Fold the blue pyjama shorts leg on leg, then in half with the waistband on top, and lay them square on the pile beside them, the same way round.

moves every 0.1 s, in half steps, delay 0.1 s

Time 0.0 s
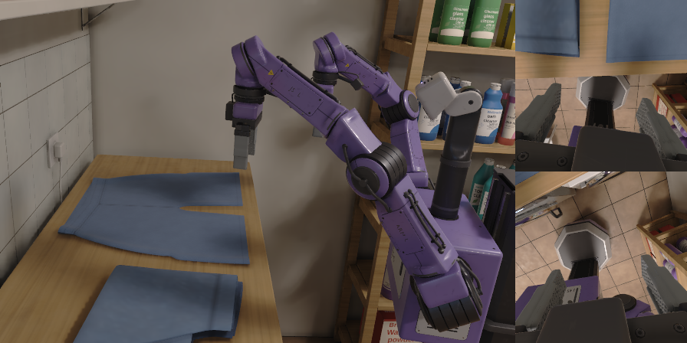C520 R549588582500600500515500599094e613574619 L500588509500600500515500599094e563576472

hold
R500496500 L500496500
R500488500e500488500 L500488500e500488500
R500474500e500474500 L500474500e500474500
R500460500e499458502 L500460500e503456499
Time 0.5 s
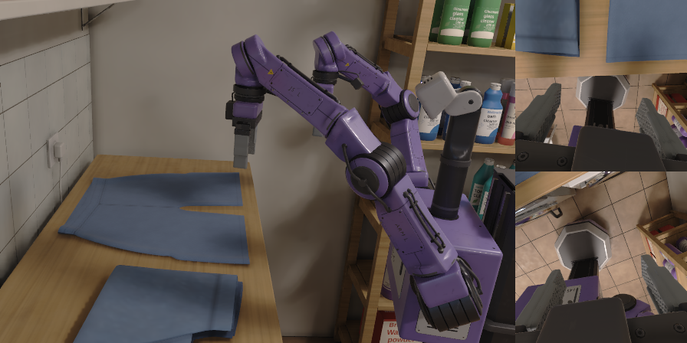C520 R549587582500600500515500599094e613574618 L500588509500600500515500599094e562576472

R502446501e501448498 L500444500e497450503
R500434500e502438492 L500432500e491452510
R500430500e503436490 L500430500e491452510
R501434498e502438494 L500436500e493450508
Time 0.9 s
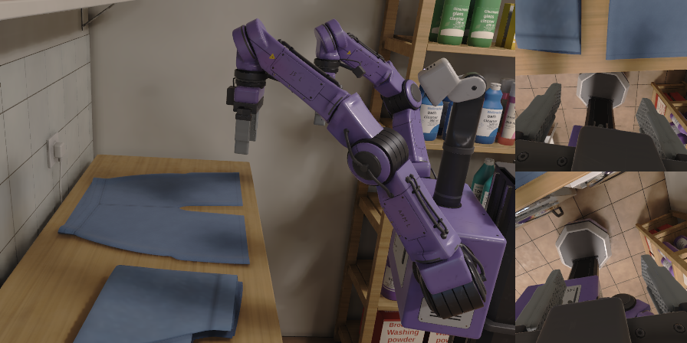C520 R549579583500600500515500599094e613566618 L500579509500600500515500599094e562569473

R501440498e501442496 L500440500e497448503
R501442498e501442498 L500442500e499446504
R500444500e499444502 L500444500e500442500
R500444500e499444502 L500444500e501442498
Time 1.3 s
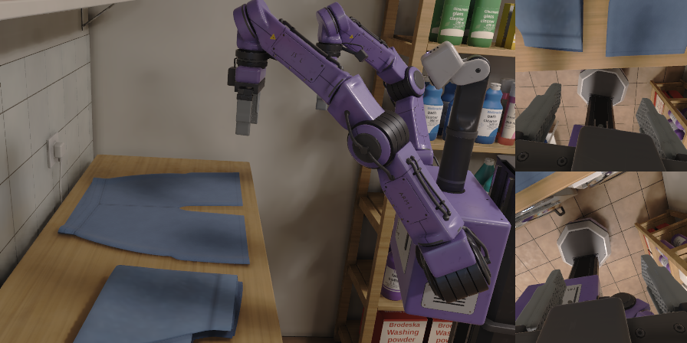C520 R549569582500600500515500599094e613557617 L500569509500600500515500599094e561561474

R500444500e499444502 L500444500e501442498
R500444500e500444500 L500442500e500444500
R500444500e500444500 L500444500e500444500
R500446500e499444502 L500444500e500444500
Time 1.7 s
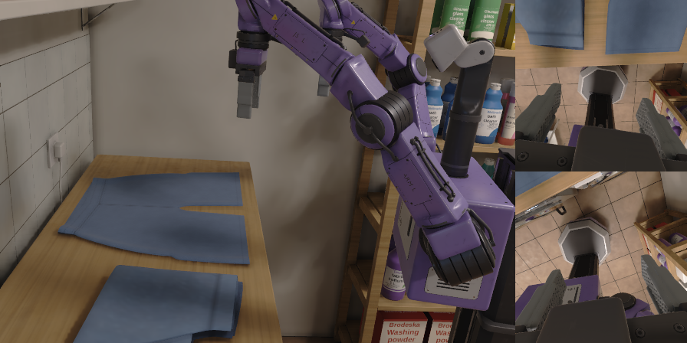C520 R549560582500600500515500599094e613548617 L500560509500600500515500599094e561552473

R500442500e500444500 L500442500e499444502
R500444500e499444502 L500444500e500442500
R500444500e500444500 L500444500e500442500
R500446500e499446502 L500446500e503440497
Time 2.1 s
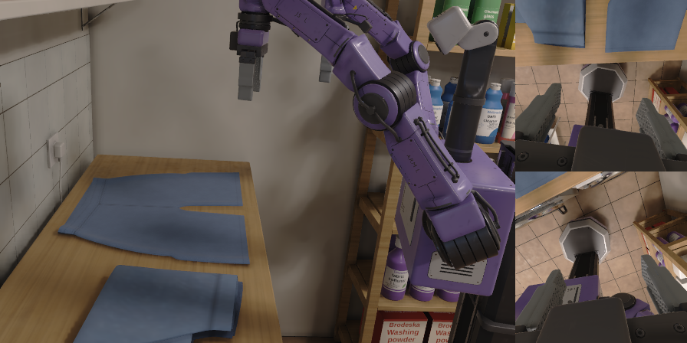C520 R549551583500600500515500599094e613539617 L500551509500600500515500599094e561543474

R500454500e499450510 L500452500e507434490
R502464501e498460512 L500464500e510444488
hold
hold
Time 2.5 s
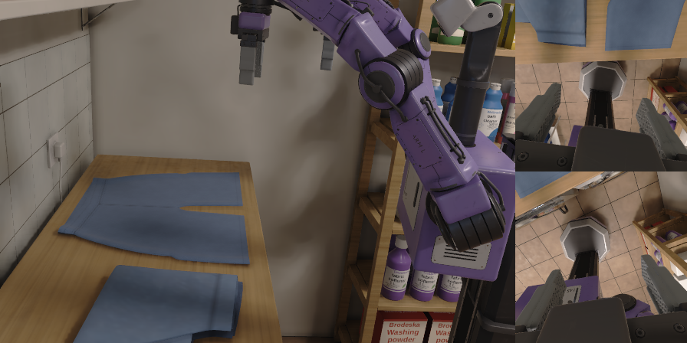C520 R549544582500600500515500599094e613530618 L500544509500600500515500599094e562533472

hold
hold
hold
R501498498
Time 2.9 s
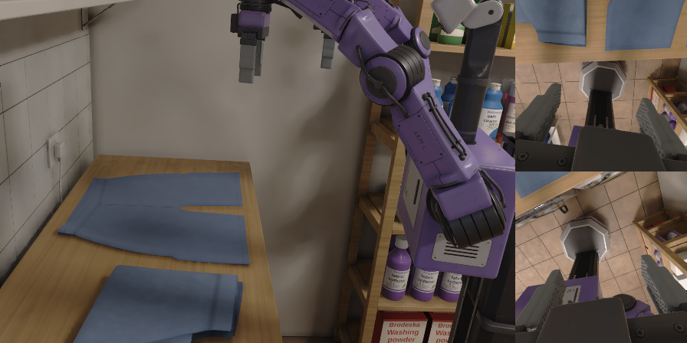C520 R549543583500600500515500599094e613529619 L500544509500600500515500599094e563531472

hold
B500500496
B500500483
B500500465
B500500447
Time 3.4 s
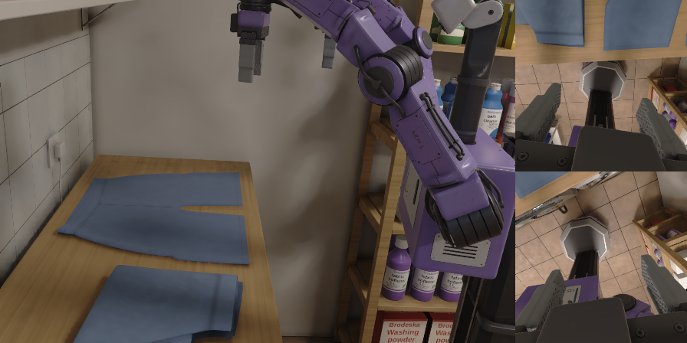C520 R551543584500600500517500598094e614529619 L500544512500600500518500598094e562531473

R504500508 L502498507 B500500436
B500500431
B500500432
L501500498 B500500439
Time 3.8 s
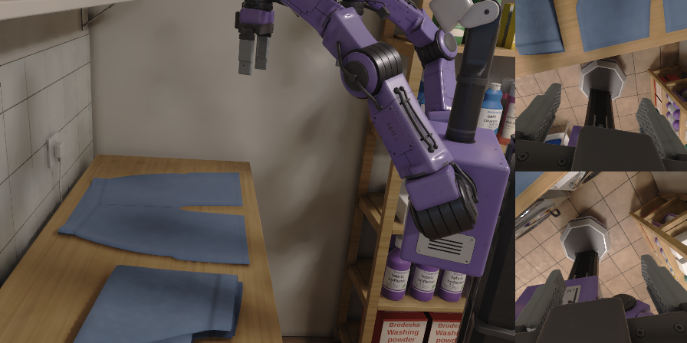C520 R565543598500600500535500594094e632529620 L502543536500600500535500594094e556531485

B500500451
B500500469
B502500485
R497500497 L497500495 B511500486
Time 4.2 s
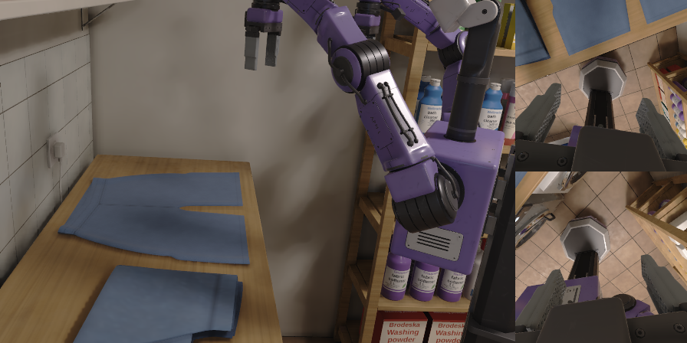C520 R576543606500600499546501589094e647529619 L506543552500600500546500589094e552531496

R495500496 B525499473
L493502502 B536499459
B535499460
B523499475
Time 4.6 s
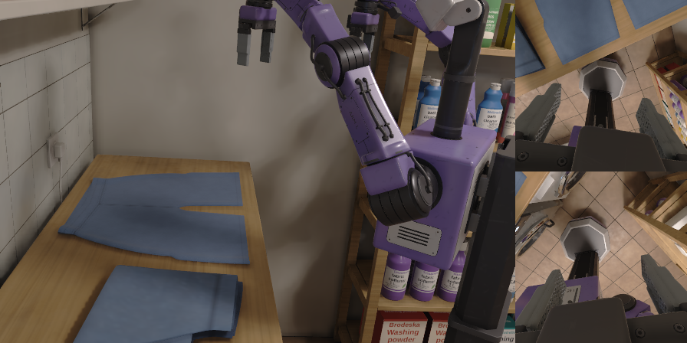C520 R574543614500600500553500585094e647529621 L500543566500600500553500585094e544531506

hold
L514490481 B501500499
R516490476 B500500500
B502500498
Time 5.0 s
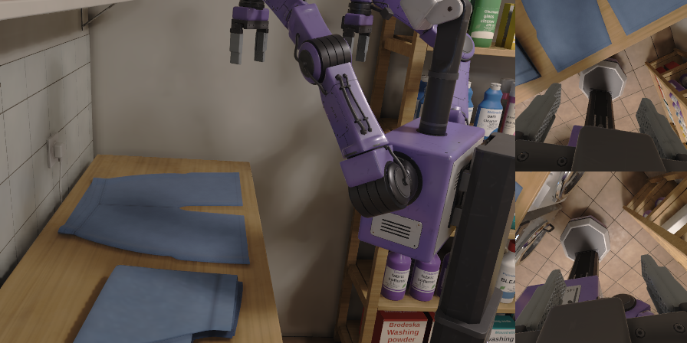C520 R574543618500600500556500583094e647529623 L498543573500600500556500583094e538531513

B504500496
B505500494
B506500493
B507500492
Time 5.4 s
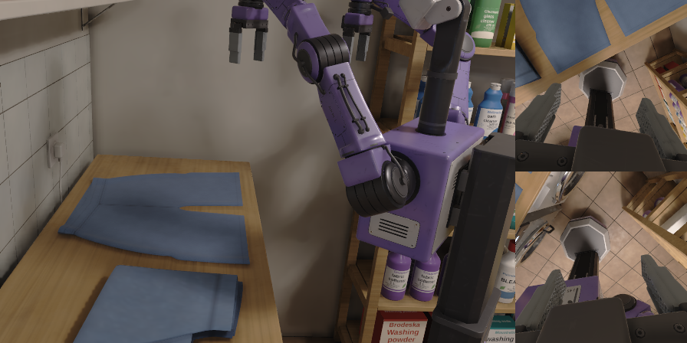C520 R573544621500600499557500582094e647529624 L496544576500600500557500582094e537531514

B507500491
B508500490
B509500490
B510500489
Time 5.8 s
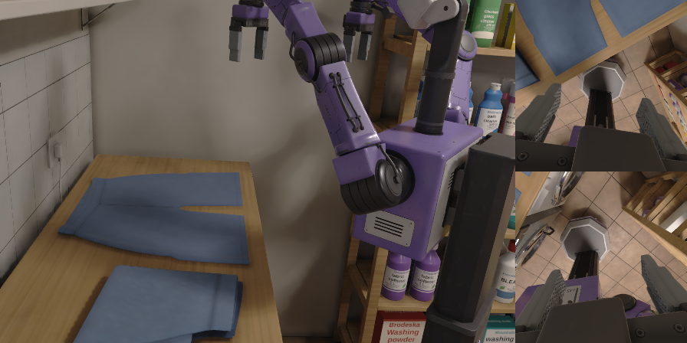C520 R574543622500600500559500581094e647529625 L496543579500600500559500581094e535531518

B510500489
B510500488
B511500488
B511500487
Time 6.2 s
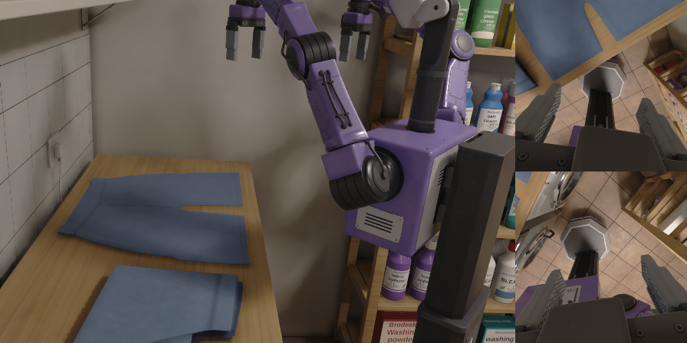C520 R573543626500600500561500579094e647529626 L495543586500600500562500579094e531531523

B511500487
B511500487
B512500487
B512500486
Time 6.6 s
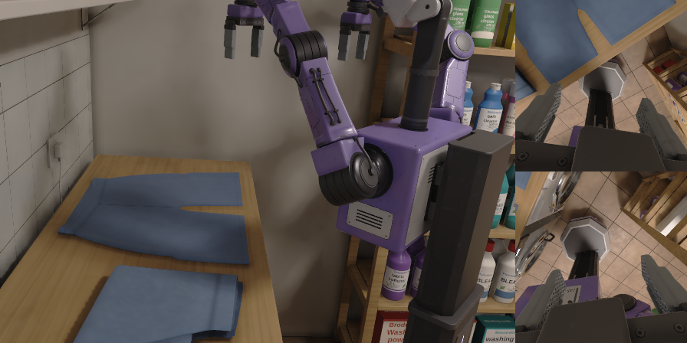C520 R573543630500600500564500577094e647529628 L493544593500600500564500576094e528531528

B512500486
B511500487
B511500488
B510500488
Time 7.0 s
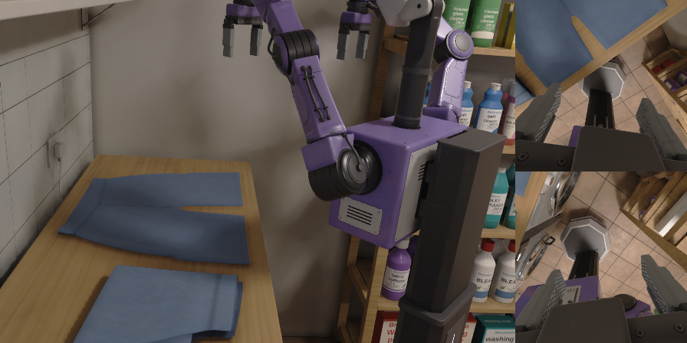C520 R574543635500600500567500574094e647529629 L492543601500600500567500574094e524531535

B510500489
B509500490
B509500490
B508500490
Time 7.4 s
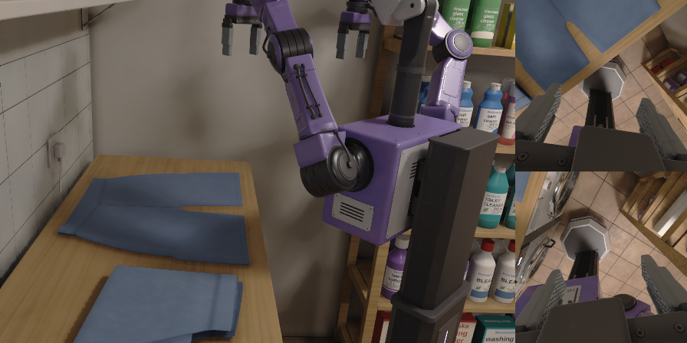C520 R574543638500600500569500572094e647529630 L491543606500600500570500572094e521531540

B507500491
B506500493
B505500494
B505500495
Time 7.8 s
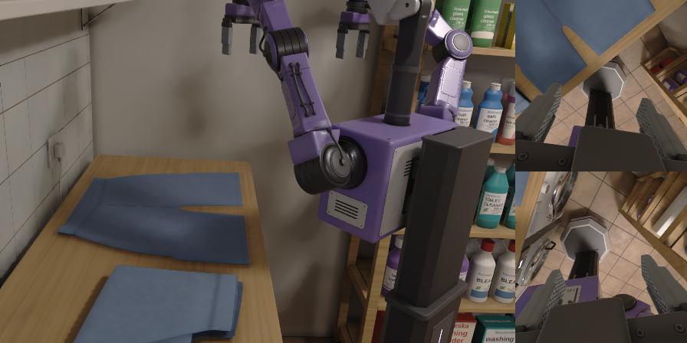C520 R575543641500600500571500570094e647529631 L491543611500600500571500570094e519531544

B504500496
B503500497
hold
hold
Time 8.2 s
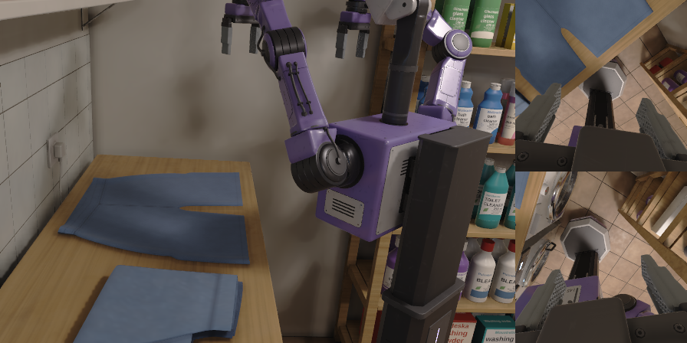C520 R574543642500600500572500570094e647529632 L491544613500600500572500569094e518531546

hold
hold
hold
hold
hold
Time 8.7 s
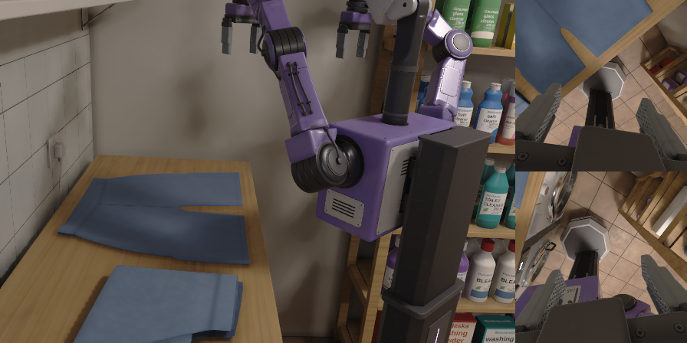C520 R575543642500600500572500570094e647529632 L491543613500600500572500569094e518531546

hold
hold
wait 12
R487500481500498500500 L494512494500496500500
R473500465500496500497 L487524488501492503497
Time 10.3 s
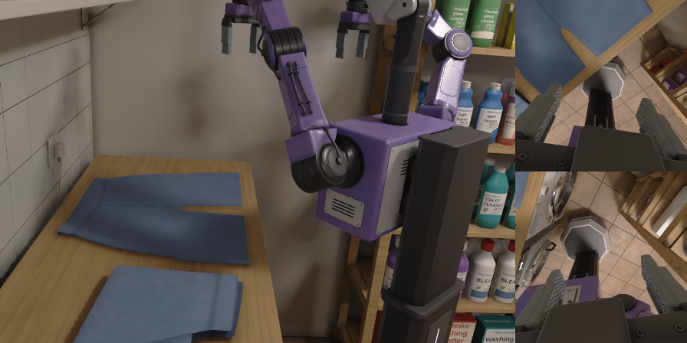C520 R575543642500600500572500570094e647529632 L491543613500600500572500569094e518531546

R458500445499494502500 L479538479501488504500
R451500435501494503500e467488492 L475544473503486505497
R445500429501494503500e461486492 L469550472502486507500
R441500427501492503496e454486488 L469554472502484507500
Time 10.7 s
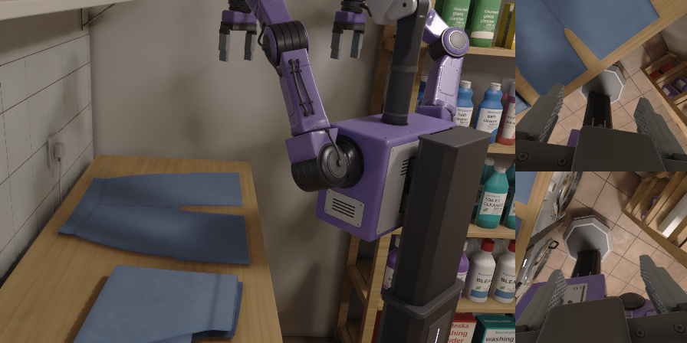C520 R568543634499600500570501572091e644528631 L488549610498600500567501574088e518527540

R436500428499492502500e448484486 L467556471502482507500
R432500429499492502497e443484482 L463560470502480507495
R428500430499490502500 L460562467502480507500
R428500436501490504500 L460560467502480507500
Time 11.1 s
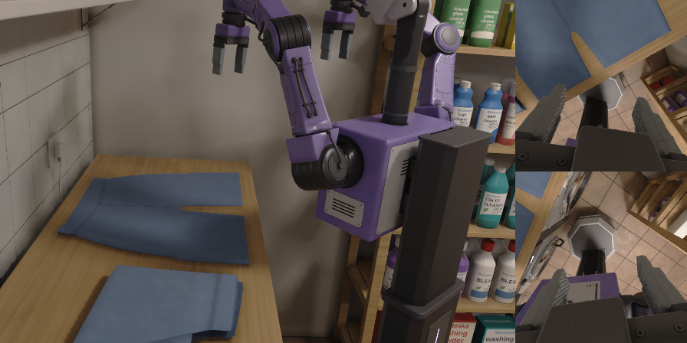C520 R558543623499600500567501574084e636525628 L483558606494600501560503580083e518524531

R447500454 L470544476
R470500476 L483524486501492503500
hold
hold
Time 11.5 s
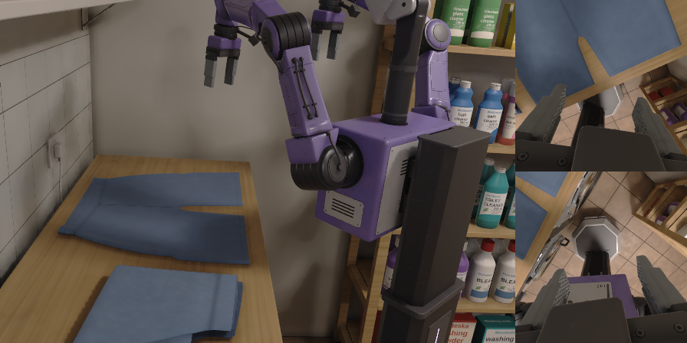C520 R550543616497600501564501577084e628523625 L478565602492600502554503584083e518522526

hold
hold
R482506490500496500500 L487508494499496502500
R464514481500490500496 L476518489501492503496
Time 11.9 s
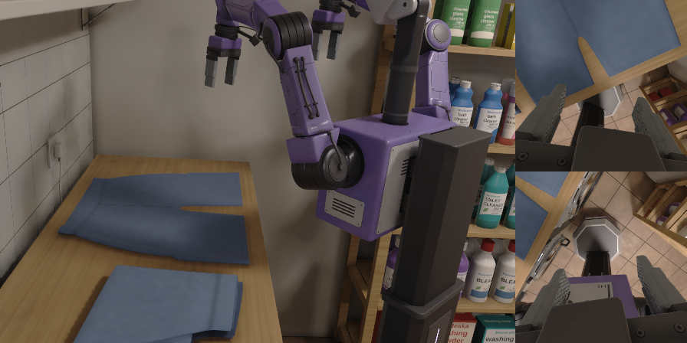C520 R550543616497600501564502577084e628523625 L478565602492600501553503585083e518522526

R445522475500486500500e449506501 L465528483501488504500
R434526471501482503496e441510503 L458532481501486504500
R424532468501480503500e434514505 L453536477501484504500
R420536469501478504497 L449540476502482507495
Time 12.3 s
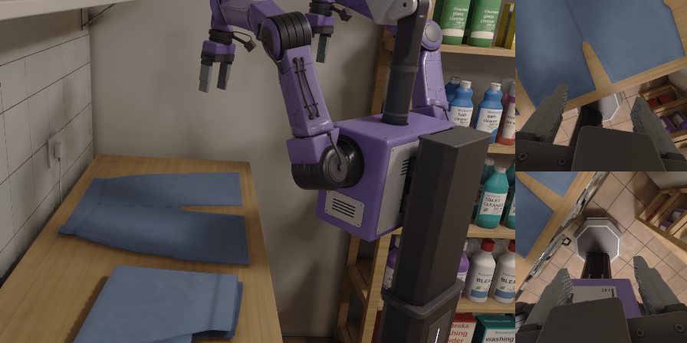C520 R542546612496600501558502582077e621524625 L473569600489599501548504588079e517522525

R416544472501476504500 L447544475502480507500
R414548473501474504496 L444546472501478509497
R413554477501472504500 L440548471502478507500
R412558479501472504496 L436550470502478507496e480506490
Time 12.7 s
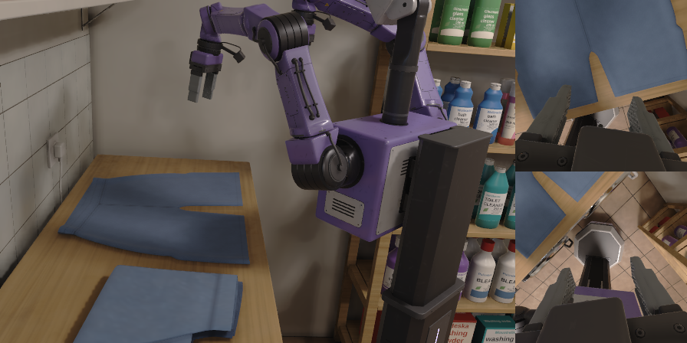C520 R529553608495600501547502589070e610526625 L464576596486599501538505593071e515522523

R413562484501470504500 L432554469503476509500e478508491
R414566486501470504497 L430554468503476509497
R419572492501470504500e430546510 L431556466503474509500
R423576497503470505497e436550512 L429554466501474509497
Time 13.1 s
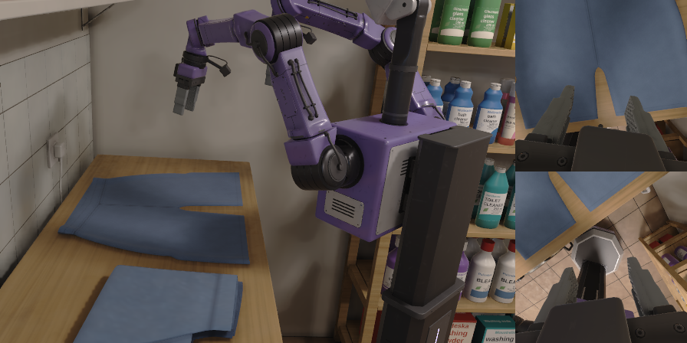C520 R515563605493600500531502595063e598531625 L453585591481598500525504597064e512524522

R427580505503470505500 L429556466501474509500
R429584514501470504497 L428556467501476509496
R430588522501470504500 L428556467503476509500
R432590529501472504497 L431556466503476509497
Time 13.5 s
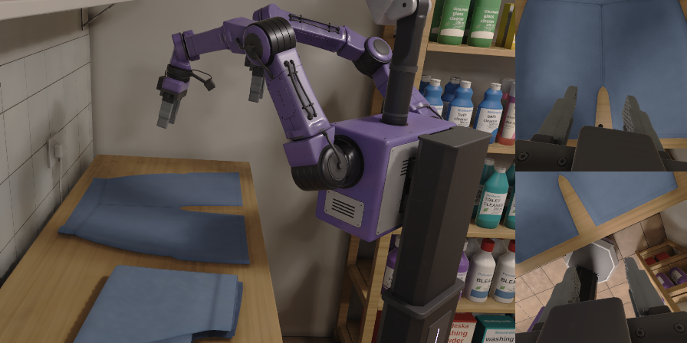C520 R503576606491600499516502599057e588539627 L442594586477597498511504599057e509525523

R436592537503472505500e456564520 L431554466503476509500
R441594542503474505497 L435554467501476509497
R445596548501474504500 L434550469501476509500
R448596553501474504500 L438550470501478509500
